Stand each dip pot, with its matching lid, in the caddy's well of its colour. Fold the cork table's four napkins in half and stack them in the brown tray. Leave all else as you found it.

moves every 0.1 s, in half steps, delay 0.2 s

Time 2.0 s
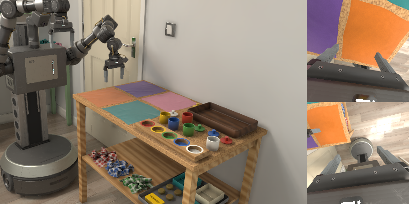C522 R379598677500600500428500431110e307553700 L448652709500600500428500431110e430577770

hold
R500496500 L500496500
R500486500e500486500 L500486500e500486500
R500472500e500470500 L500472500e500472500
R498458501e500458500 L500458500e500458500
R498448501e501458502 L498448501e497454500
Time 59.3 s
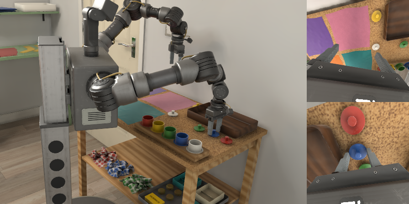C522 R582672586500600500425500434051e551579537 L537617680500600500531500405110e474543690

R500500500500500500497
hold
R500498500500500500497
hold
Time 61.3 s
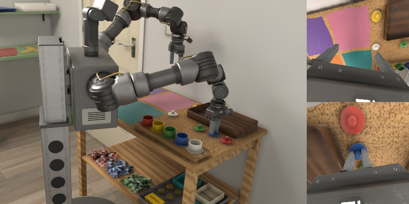C522 R581672586500600500425500434021e551579537 L537617680500600500531500405110e474543690

R499500498500500500497
hold
R500500500500500500497
hold
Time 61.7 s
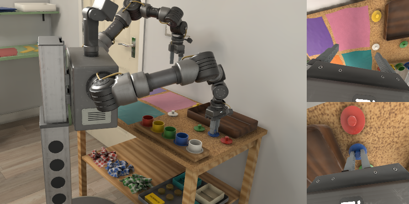C522 R581672586500600500425500434017e551579536 L537617680500600500531500405110e474543690

R500500500500500500497
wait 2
R500484500
R500466500
R500442500
R495428497
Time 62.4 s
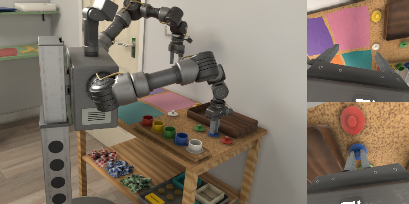C522 R582671586500600500425500434016e551578536 L537617680500600500531500405110e474543690

R483416486
R467420473498498501500
R444444455
R429476439
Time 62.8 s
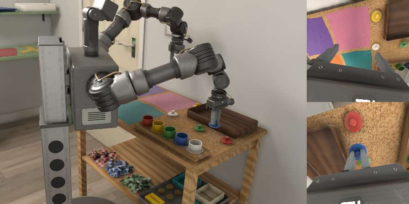C522 R580658585500600500425500434016e548569534 L537618680500600500531500405110e474543690

R421494433
R417500431
R417500431
R418500433e486488423
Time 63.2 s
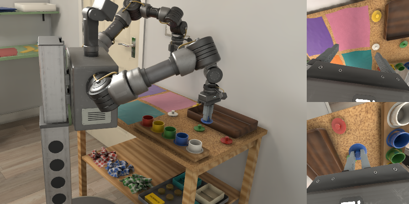C522 R567650574500600500426500433016e546562519 L537617680500600500531500405110e474543690

R418500433e482488429
R422502437e485494435
R434510448e491502448
R450518461e496508467
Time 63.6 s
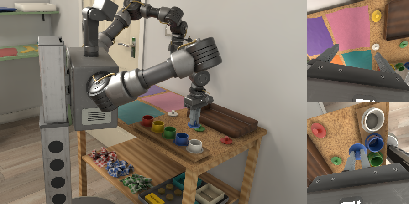C522 R550650560501600500426500433016e543560502 L537617680500600500531500405110e474543690

R472524479e503512485
R491524492e507514496
R499516498
hold
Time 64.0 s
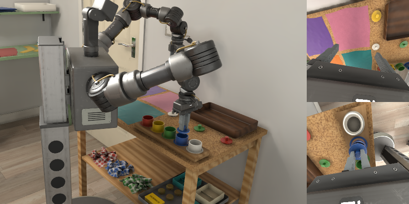C522 R540653552500600500426500433016e542561495 L537617680500600500531500405110e474543690

hold
hold
R498504501502502499500
R498510501
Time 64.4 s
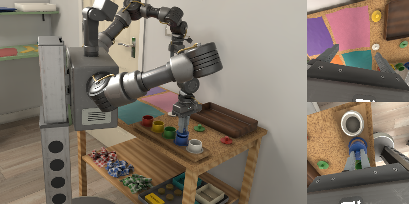C522 R539655552500600500426499433016e543562495 L537617680500600500531500405110e474543690

R498514501
R500514500
R500514500
R500512500
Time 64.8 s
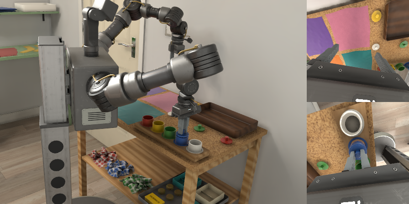C522 R539657552500600500425500434016e543564495 L537617680500600500531500405110e474543690

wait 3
R500508500
R500510500
R500514500
R500516500
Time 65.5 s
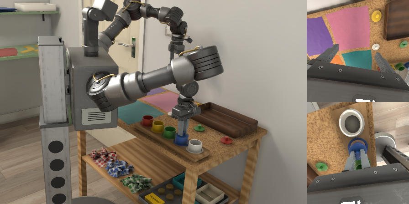C522 R539659552500600500425500434017e544565496 L537617680500600500531500405110e474543690

hold
hold
R500512500
hold
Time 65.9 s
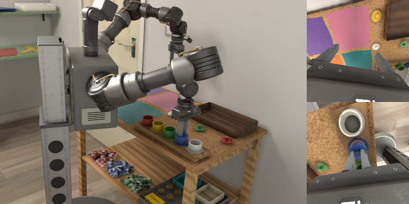C522 R539659552501600500425500434017e545565496 L537617680500600500531500405110e474543690

hold
R500508500
R500502500
R500498500
R500492500
R500490500
R500492500
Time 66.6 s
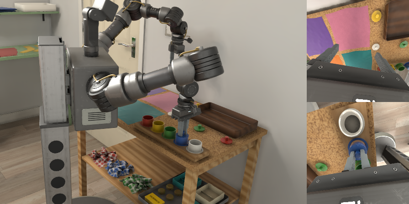C522 R539659552500600500425500434017e545565496 L537617680500600500531500405110e474543690

hold
hold
hold
R498504501
R497506500
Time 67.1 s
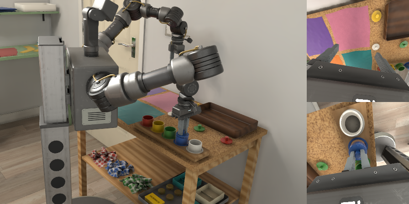C522 R539658552500600500425500434017e544565495 L537617680500600500531500405110e474543690

R499508498
hold
R500502500
hold
